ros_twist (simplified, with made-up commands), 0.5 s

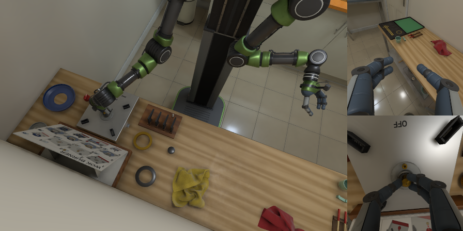R 518 -508 90, 0 2 -100, 6 100 2, 9, tips 0 -13 145, 12 12 145, -12 13 145. L 239 516 310, 53 63 -57, 76 -65 0, 50, tips 0 34 145, 12 -33 147, -12 -33 147. Base. Camera 864 -29 1190, -38 -9 -92, -32 95 4

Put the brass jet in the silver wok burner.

right_twist: {linear: {x: -0.003, y: 0.004, z: 0.001}, angular: {x: -0.01, y: -0.01, z: -2.13}}
right_gripper: {position: 0.000}
right_thumb: {thumb_x: 0.000, thumb_y: 0.000, thumb_z: 0.000}
right_index: {index_x: 0.000, index_y: 0.000, index_z: 0.000}
right_middle: {middle_x: 0.000, middle_y: 0.000, middle_z: 0.000}
left_twist: {linear: {x: 0.000, y: 0.001, z: 0.000}, angular: {x: 0.00, y: 0.00, z: 0.00}}
left_gripper: {position: 0.050}
left_thumb: {thumb_x: 0.000, thumb_y: 0.000, thumb_z: 0.000}
left_index: {index_x: 0.000, index_y: 0.000, index_z: 0.000}
left_middle: {middle_x: 0.000, middle_y: 0.000, middle_z: 0.000}
cmd_vel: {linear: {x: 0.000, y: 0.000}, angular: {z: 0.000}}
